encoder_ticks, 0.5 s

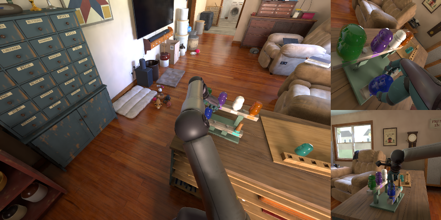R joints -46 60 -46 52 1 73 84, 680 184 167, 1 -2 -100, 44 -90 2, 47, tips 16 15 125, 25 77 126, 6 79 126, -10 43 56, -22 42 51. Torso joints 625. Base. Camera 19 190 735, 66 30 -69, 41 -91 0
1529,2733,1528,2640,2054,2875,3008,47,16,15,125,25,77,126,6,79,126,-10,43,56,-22,42,51,625,0,0,2048

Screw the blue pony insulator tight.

1697,2502,1836,2942,2021,2363,2302,49,15,15,125,24,79,126,6,78,126,-10,40,62,-21,39,56,625,0,0,2048
